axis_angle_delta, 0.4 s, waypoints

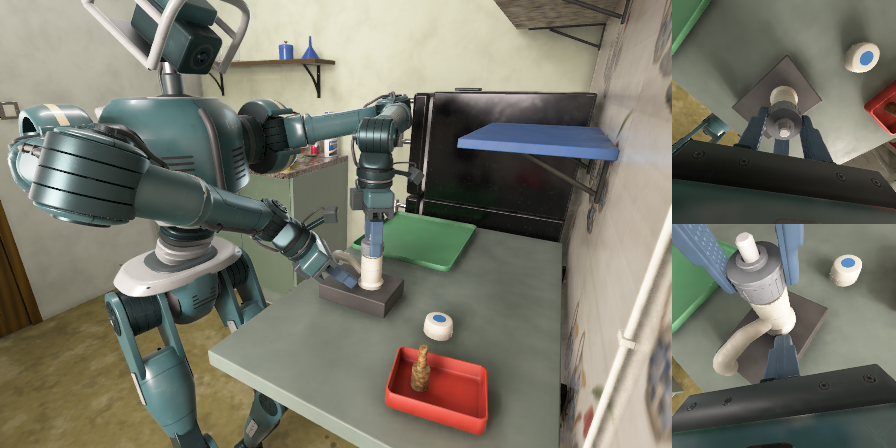R 385 120 950, 44 58 -68, 80 -60 1, 0. L 409 159 1022, 0 0 -100, 72 -70 0, 43. Base. Camera 756 -373 1308, -59 72 -36, 77 64 0

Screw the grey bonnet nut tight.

right position: -0.1 -0.2 -1.6; rotation: -0.69 0.72 -0.08 2.1; gripper: 0.0
left position: 0.1 0.1 -0.1; rotation: 0.00 0.00 -1.00 24.5; gripper: 3.9
base: 0.0 0.0 0.0
